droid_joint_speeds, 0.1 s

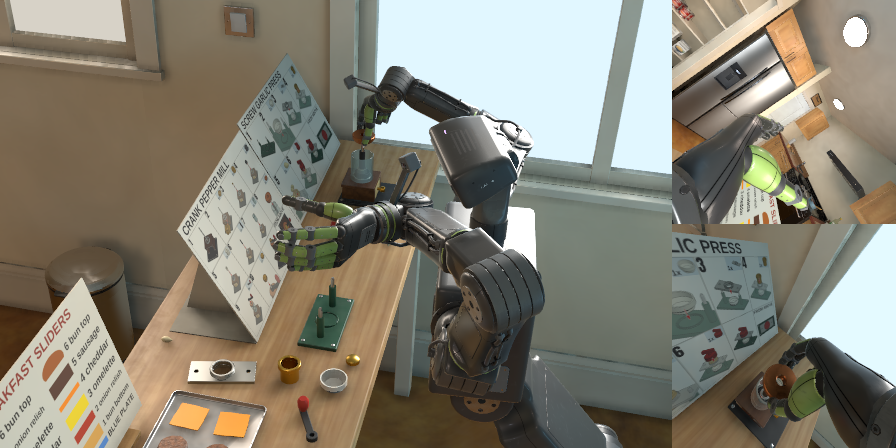R joints 103 106 -82 99 59 -86 70, 320 -677 179, 23 5 -97, 21 -98 0, 51, tips 15 14 124, 24 80 125, 7 81 125, -10 43 56, -22 41 51. L joints 9 146 53 140 -109 109 15, 319 251 537, 98 12 17, 13 -99 -9, 96, tips 15 12 123, 21 -106 124, 4 -106 125, -13 -107 122, -28 -104 102. Torso joints 394. Base. Camera 79 1352 1291, 13 -82 -56, -99 -15 1

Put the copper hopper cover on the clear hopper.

[-0.04, 0.04, -0.08, 0.07, -0.11, 0.15, 0.09, 0.62, 0.000, 0.000, 0.000, 0.000, 0.000, 0.000, 0.000, 0.000, 0.000, 0.000, 0.000, 0.000, 0.000, 0.000, 0.000, 0.00, 0.00, 0.00, 0.00, 0.00, 0.00, 0.00, 0.00, 0.000, 0.000, 0.000, 0.000, 0.000, 0.000, 0.000, 0.000, 0.000, 0.000, 0.000, 0.000, 0.000, 0.000, 0.000, 0.000, 0.000, 0.000, 0.00]
